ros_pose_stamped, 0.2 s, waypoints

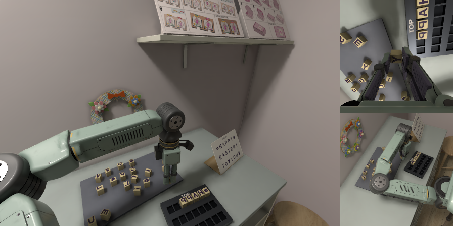R 566 -245 104, 5 0 -100, -96 28 -5, 23. Base. Camera 234 -48 532, 78 -48 -41, -52 -85 0
pose: {position: {x: 0.5659, y: -0.2448, z: 0.1039}, orientation: {x: -0.601, y: 0.799, z: -0.016, w: 0.018}}
gripper: {position: 0.0234}
base: {forward: 0.0000, left: 0.0000, turn_left: 0.000}

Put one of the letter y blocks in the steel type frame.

pose: {position: {x: 0.5116, y: -0.2397, z: 0.0939}, orientation: {x: -0.648, y: 0.761, z: -0.023, w: 0.023}}
gripper: {position: 0.0000}
